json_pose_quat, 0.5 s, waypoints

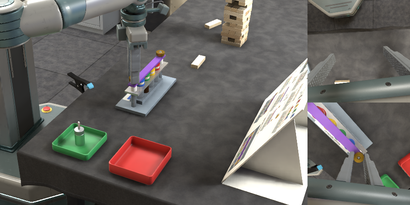R 551 -313 112, 0 0 -100, 55 -84 0, 25. L 455 147 151, 0 0 -100, 0 100 0, 128. Camera 1017 -1491 843, -27 79 -54, 94 34 2
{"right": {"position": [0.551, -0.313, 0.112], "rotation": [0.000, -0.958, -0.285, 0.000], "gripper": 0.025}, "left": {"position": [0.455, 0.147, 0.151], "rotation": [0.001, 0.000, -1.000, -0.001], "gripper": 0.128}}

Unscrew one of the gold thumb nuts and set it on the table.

{"right": {"position": [0.552, -0.313, 0.113], "rotation": [0.001, -0.627, -0.779, 0.000], "gripper": 0.000}}
